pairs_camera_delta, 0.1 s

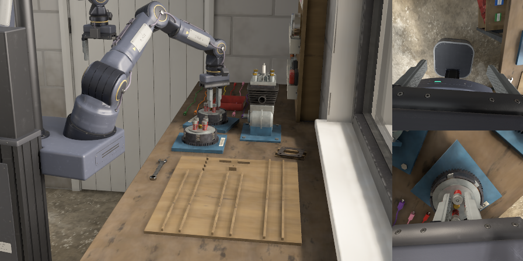R 71 -105 2153, 0 95 31, -87 15 -46, 25. L -348 -266 2014, 0 95 31, 94 11 -31, 110. Base. Camera 668, 0 -95 -31

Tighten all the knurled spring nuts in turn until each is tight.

R: position x=+0 y=+0 z=+1 grip=-25 | L: position x=+0 y=+0 z=+0 rotation rx=+0.0 ry=+0.0 rz=-0.1 | base forward=+0 left=+0 turn_left=+0.0
